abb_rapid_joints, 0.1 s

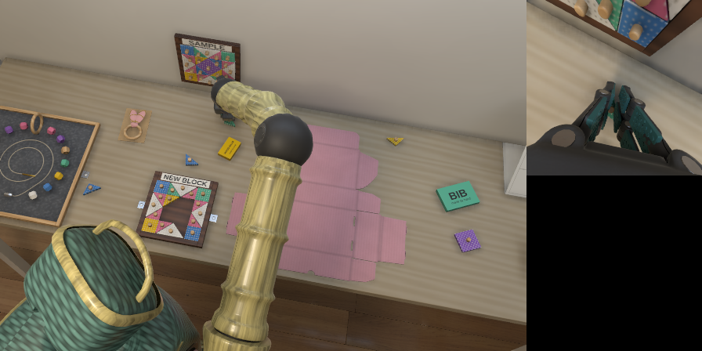R joints 117 -13 36 79 -56 -28 41, 834 248 836, 32 19 -93, 51 -86 0, 10. Torso joints 605. Base. Camera 22 -312 2251, 42 22 -88, 51 -86 3
MoveAbsJ [117.4,-12.5,35.7,79.4,-56.4,-27.9,40.5], vmax, fine, tool0;
g_MoveTo 10.3;
Set_torso [605.3];
Set_base [0.0,0.0,0.0];

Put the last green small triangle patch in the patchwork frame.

MoveAbsJ [119.1,-9.7,38.7,81.8,-57.3,-29.4,36.8], vmax, fine, tool0;
g_MoveTo 6.5;
Set_torso [606.6];
